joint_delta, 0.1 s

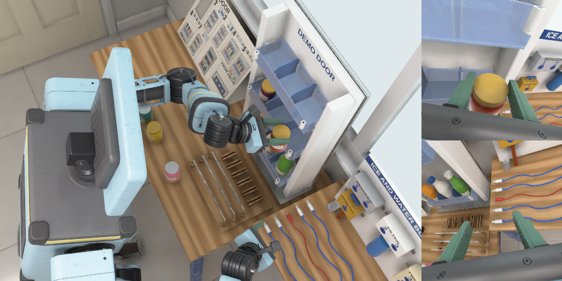R joints 98 60 -79 121 65 -49 44, 533 -176 307, 58 47 -66, 47 -86 -21, 65. L joints 92 18 -56 109 13 -97 58, 612 78 457, 93 2 -37, 2 -100 0, 50. Torso joints 461. Base. Camera 253 -499 1712, 11 42 -90, 98 -18 4

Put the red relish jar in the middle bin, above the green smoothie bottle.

R500500500499500500500500 L501502503480501519493490 B500500500
